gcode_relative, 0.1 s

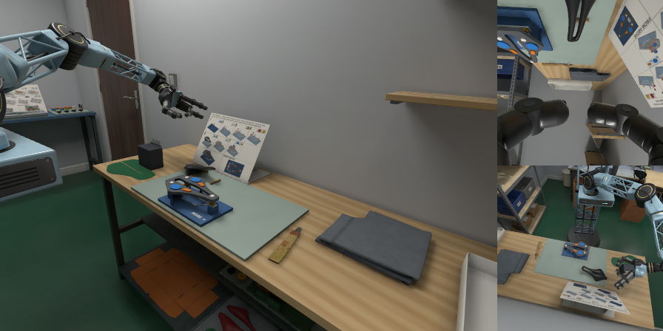R 828 193 285, -11 -82 -55, 99 -14 0, 18, tips 0 -23 158, 30 122 159, 0 17 160, -30 122 160. Base. Camera -36 -726 514, 79 50 -36, 55 -84 4

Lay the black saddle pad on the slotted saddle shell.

G91 G1 X-15.9 Y-7.8 Z6.6 A-0.3 B-0.1 C0.0 S19.2
